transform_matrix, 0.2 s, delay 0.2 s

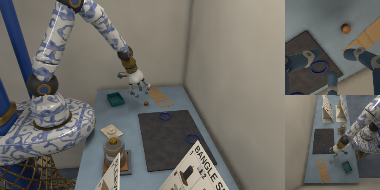R 465 222 130, 30 16 -94, 79 52 34, 43, tips 0 -30 146, 25 15 145, -25 14 145. Base. Camera 395 -754 673, 7 86 -50, 100 -9 -2
matrix: -0.539 0.787 0.301 0.465 0.842 0.516 0.159 0.222 -0.030 0.339 -0.940 0.130; gripper: 0.043; thumb: 0.000 -0.030 0.146; index: 0.025 0.015 0.145; middle: -0.025 0.014 0.145
base: 0.000 0.000 0.000

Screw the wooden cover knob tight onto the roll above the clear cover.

matrix: -0.629 0.774 0.076 0.489 0.777 0.628 0.044 0.284 -0.014 0.087 -0.996 0.100; gripper: 0.047; thumb: 0.000 -0.032 0.147; index: 0.027 0.016 0.147; middle: -0.028 0.016 0.147
